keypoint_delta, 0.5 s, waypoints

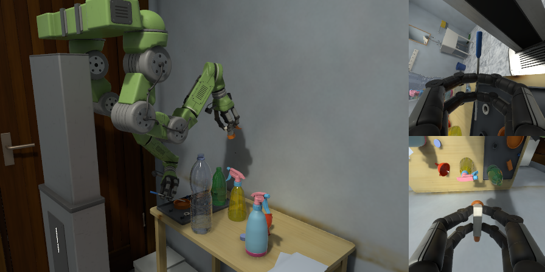R 108 259 1346, 30 91 30, -65 -3 76, 9, tips 19 -10 146, 18 15 146, -18 13 146, -18 -12 146. L -168 590 1343, 4 42 -91, -43 82 36, 0, tips 18 7 130, 18 -6 130, -18 -6 130, -18 6 130. Base. Camera 681, 0 22 98, 100 1 0

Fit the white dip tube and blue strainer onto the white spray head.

R500500500494500507506500493t500526486i499462478m499463474r499536476 L452519496575437487585441508t500497497i500503498m500504498r500496498 B500500500
